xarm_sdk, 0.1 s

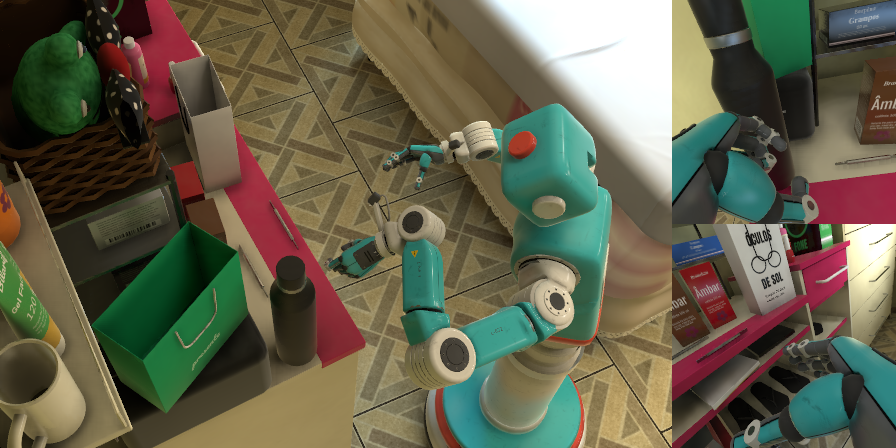R 359 -112 811, 37 86 -36, 91 -41 -3, 63, tips 10 -8 81, 14 69 82, 3 70 83, -8 70 80, -19 69 68. L 413 163 926, 63 -25 -73, -42 -91 -4, 15, tips 10 -13 72, 11 -46 73, 5 -29 49, -7 -26 44, -14 -26 40. Camera 223 835 2095, 15 -52 -84, -96 -29 1
right.set_servo_cartesian([359.4, -111.5, 810.8, -174.8, -68.9, 60.8])
right.set_gripper_position(850)
right.move_thumb(9.8, -7.6, 81.3)
right.move_index(13.9, 69.4, 82.1)
right.move_middle(2.6, 69.8, 82.7)
right.move_ring(-8.3, 70.1, 80.3)
right.move_little(-18.6, 68.6, 67.6)
left.set_servo_cartesian([412.7, 163.4, 925.9, -176.5, -42.7, -27.1])
left.set_gripper_position(203)
left.move_thumb(10.2, -12.5, 72.0)
left.move_index(10.8, -46.1, 73.1)
left.move_middle(4.5, -29.1, 48.9)
left.move_ring(-7.0, -26.1, 43.9)
left.move_little(-14.4, -25.9, 39.8)

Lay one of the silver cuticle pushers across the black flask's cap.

right.set_servo_cartesian([359.3, -111.7, 810.6, -174.8, -68.9, 60.9])
left.set_servo_cartesian([451.1, 128.3, 903.9, -174.4, -39.0, -33.6])
left.set_gripper_position(136)
left.move_thumb(11.2, -16.9, 71.5)
left.move_index(11.2, -43.2, 72.1)
left.move_middle(3.5, -29.1, 49.0)
left.move_ring(-7.0, -26.6, 43.3)
left.move_little(-13.8, -25.9, 39.3)
